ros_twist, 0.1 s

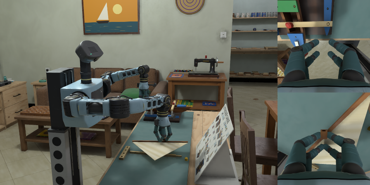R 502 -58 76, 0 -1 -100, 75 -67 0, 9, tips 19 -12 130, 19 13 130, -19 5 129, -19 -5 129. L 303 453 159, 0 1 -100, -3 -100 -1, 23, tips 19 20 131, 19 -19 132, -19 -19 131, -19 19 131. Base. Camera 690 -1534 687, -20 95 -23, 98 21 -2

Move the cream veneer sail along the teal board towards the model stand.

right_twist: {linear: {x: -0.025, y: 0.275, z: 0.004}, angular: {x: 0.02, y: -0.02, z: 1.03}}
right_gripper: {position: 0.000}
right_thumb: {thumb_x: 0.000, thumb_y: 0.000, thumb_z: 0.000}
right_index: {index_x: 0.000, index_y: 0.000, index_z: 0.000}
right_middle: {middle_x: 0.000, middle_y: 0.000, middle_z: 0.000}
right_ring: {ring_x: 0.000, ring_y: 0.000, ring_z: 0.000}
left_twist: {linear: {x: 0.000, y: 0.000, z: 0.000}, angular: {x: 0.00, y: 0.00, z: 0.00}}
left_gripper: {position: 0.023}
left_thumb: {thumb_x: 0.000, thumb_y: 0.000, thumb_z: 0.000}
left_index: {index_x: 0.000, index_y: 0.000, index_z: 0.000}
left_middle: {middle_x: 0.000, middle_y: 0.000, middle_z: 0.000}
left_ring: {ring_x: 0.000, ring_y: 0.000, ring_z: 0.000}
cmd_vel: {linear: {x: 0.000, y: 0.000}, angular: {z: 0.00}}
